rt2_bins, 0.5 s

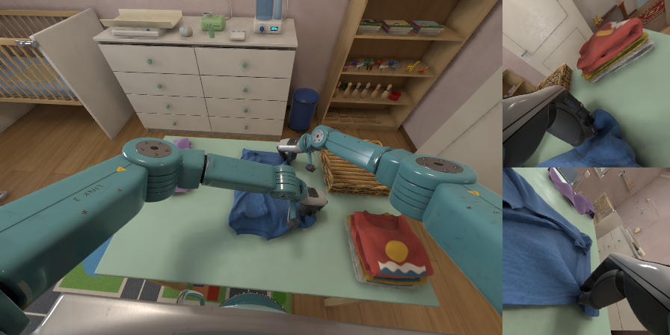R 639 -85 797, 20 -4 -98, 46 89 6, 0, tips 12 36 125, 18 47 124, 4 47 126. L 417 -154 800, 1 -2 -100, -34 94 -2, 0, tips 15 -33 124, 21 -48 125, 4 -47 124. Base. Camera 135 6 1378, 61 5 -79, 9 -100 0

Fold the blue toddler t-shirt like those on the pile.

0 128 128 138 126 126 128 255 128 128 128 128 128 128 128 128 128 128 126 146 128 128 126 255 128 128 128 128 128 129 128 128 128 128 128 128
